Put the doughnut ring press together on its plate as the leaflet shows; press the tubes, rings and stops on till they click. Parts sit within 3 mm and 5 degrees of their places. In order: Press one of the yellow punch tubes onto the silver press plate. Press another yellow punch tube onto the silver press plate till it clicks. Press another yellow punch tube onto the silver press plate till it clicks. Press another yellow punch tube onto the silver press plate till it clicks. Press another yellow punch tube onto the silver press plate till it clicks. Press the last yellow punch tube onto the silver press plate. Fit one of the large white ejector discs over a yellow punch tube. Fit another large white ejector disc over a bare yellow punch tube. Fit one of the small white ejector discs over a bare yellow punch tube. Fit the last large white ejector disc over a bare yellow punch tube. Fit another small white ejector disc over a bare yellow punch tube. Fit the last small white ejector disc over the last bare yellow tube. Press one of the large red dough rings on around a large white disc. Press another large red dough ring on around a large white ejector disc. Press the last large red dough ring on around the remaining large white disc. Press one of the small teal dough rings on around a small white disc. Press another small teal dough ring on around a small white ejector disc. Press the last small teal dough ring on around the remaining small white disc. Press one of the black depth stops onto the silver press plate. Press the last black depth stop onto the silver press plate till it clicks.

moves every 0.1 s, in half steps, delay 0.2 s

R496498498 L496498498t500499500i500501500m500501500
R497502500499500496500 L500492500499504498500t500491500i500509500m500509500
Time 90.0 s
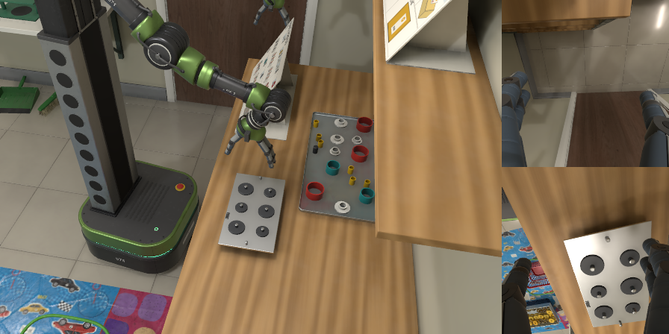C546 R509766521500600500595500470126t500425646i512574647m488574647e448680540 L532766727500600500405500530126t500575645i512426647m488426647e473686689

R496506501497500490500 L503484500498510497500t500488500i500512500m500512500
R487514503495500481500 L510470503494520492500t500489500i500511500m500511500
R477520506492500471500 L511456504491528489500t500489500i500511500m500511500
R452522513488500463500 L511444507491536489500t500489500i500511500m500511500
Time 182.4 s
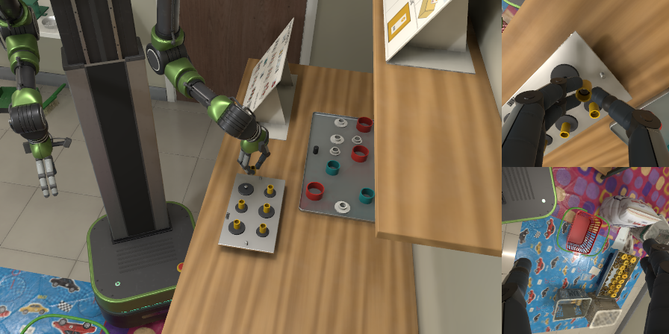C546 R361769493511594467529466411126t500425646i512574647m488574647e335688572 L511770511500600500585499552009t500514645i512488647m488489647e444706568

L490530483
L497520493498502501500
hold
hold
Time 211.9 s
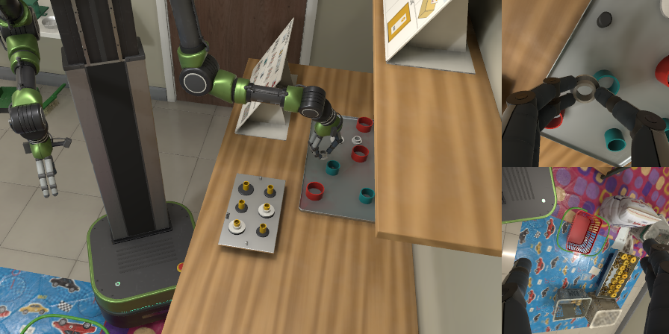C546 R361769493510594467529466411126t500425646i512574647m488574647e335688572 L569774535500600501595499531021t500519645i512481647m488482647e470709547

L423490387500532500500
L423494387500532500500
L422498388499532503500
L422500388499534503500
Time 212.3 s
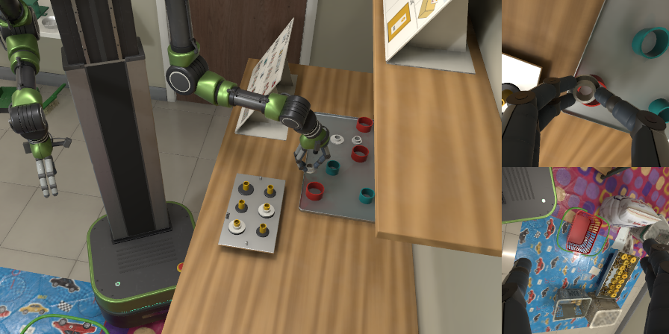C546 R361769493511594467529466411126t500425646i512574647m488574647e335688572 L556771516501600501599499511021t500519645i512481647m488482647e461709548

L423502387498534501500
L423502387498534501500
L423502386498534501500
L423504386498534501500
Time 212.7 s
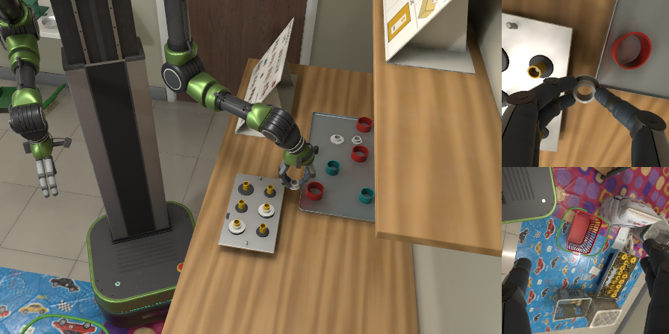C546 R361769493511594467529466411126t500425646i512574647m488574647e335688572 L543771497501600501600500491021t500519645i512481647m488482647e458709550

L423506387500534500500
L425510391501532502500
L429512396499530503500
L443518416499524503500
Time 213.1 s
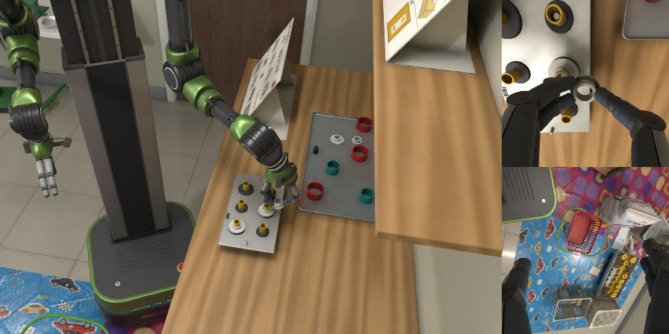C546 R361769493511594467529466411126t500425646i512574647m488574647e335688572 L530771478501600501596499471021t500519645i512481647m488482647e459709549

L460518439498518501500
L479516468
L491508484
hold
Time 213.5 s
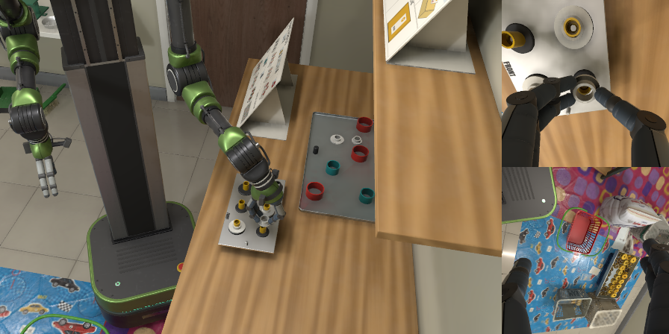C546 R361769493511594467529466411126t500425646i512574647m488574647e335688572 L520774465500600501591500458021t500519645i512481647m488482647e461709545

hold
L500506496502500504500
L500510496504500505500
L500512496i500508497
L499514498
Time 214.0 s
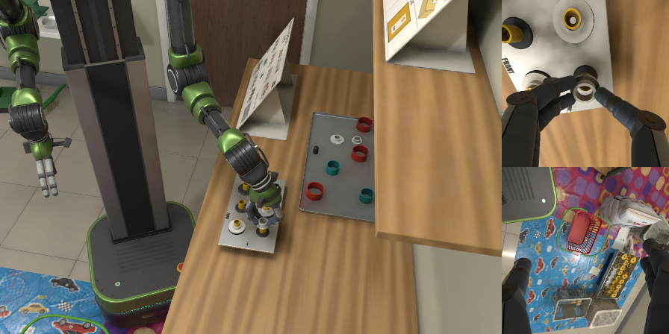C546 R361769493511594467529466411126t500425646i512574647m488574647e335688572 L520774464500600500590500457021t500519645i512481647m488482647e462709544

L499514498
L499516498
L499522498
L498528496
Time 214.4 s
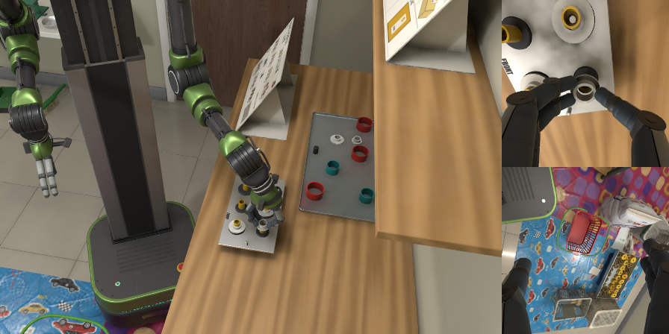C546 R361769493511594467529466411126t500425646i512574647m488574647e335688572 L520776464498600502590503457021t500519645i512481647m488482647e463709543

L498528496
L498524496
L499518498
L501512497t500496499i500506498m500504499
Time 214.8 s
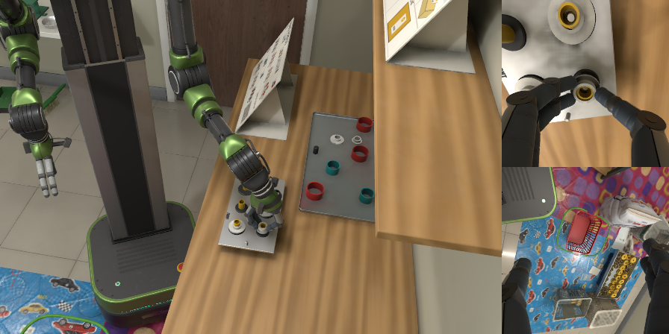C546 R361769493511594467529466411126t500425646i512574647m488574647e335688572 L520780464498600502590503457021t500519645i512481647m488482647e463709542

L499508498t500499500i500502500m500501500
L498506496t500501500i500499500m500499500
Lt500502500i500498500m500498500
Lt500504500i500496500m500496500
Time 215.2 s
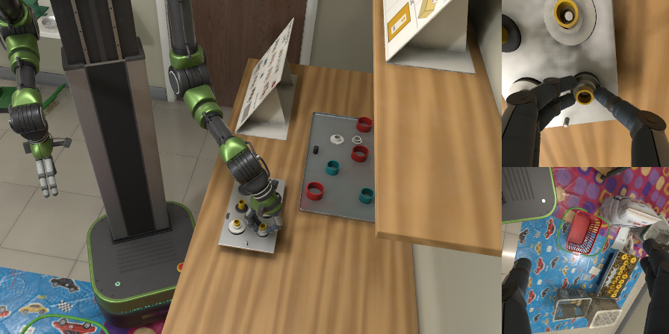C546 R361769493511594467529466411126t500425646i512574647m488574647e335688572 L520782464498600502590503457021t500520645i512481647m488482647e463709542

L499504498t500504500i500495500m500495500
Lt500504500
Lt500501500
L499498498
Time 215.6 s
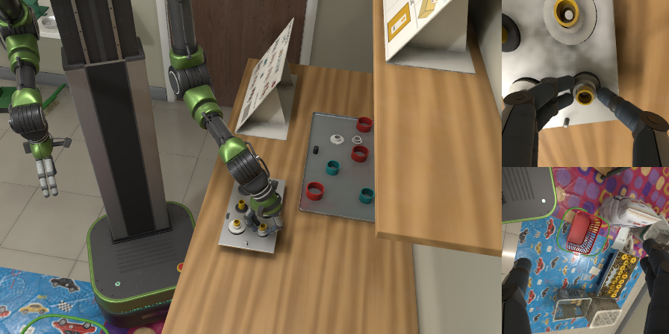C546 R361769493511594467529466411126t500425646i512574647m488574647e335688572 L520782464498600502590503457028t500523645i512478647m488478647e463709542

L498484496
L499466498i500502499m500501500
L504456505500498500500t500499500
L512456517500494500500
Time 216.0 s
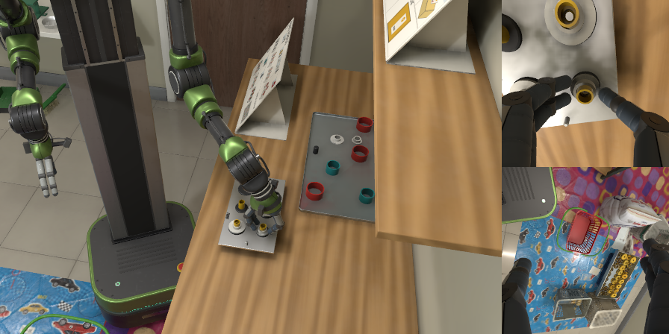C546 R361769493511594467529466411126t500425646i512574647m488574647e335688572 L520781464498600502590503458031t500524645i512476647m488476647e463709542

L529464544500486500500m500501500
L546474574500478500500
L561484598500472500500
L568492608502468499500
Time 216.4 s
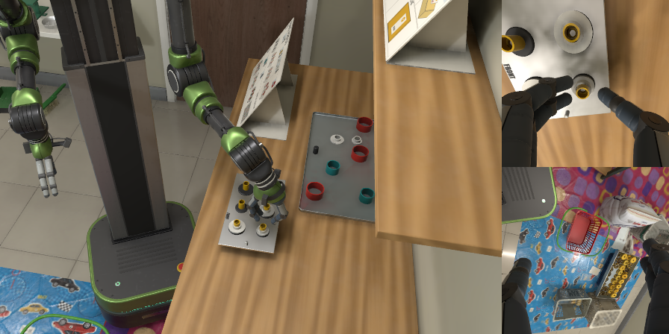C546 R361769493511594467529466411126t500425646i512574647m488574647e335688572 L523773469498600501592503462029t500524645i512478646m488477647e462709544

L570498613502468499500
L570500613502466499500
L570502613501466497500
L570502613501466497500
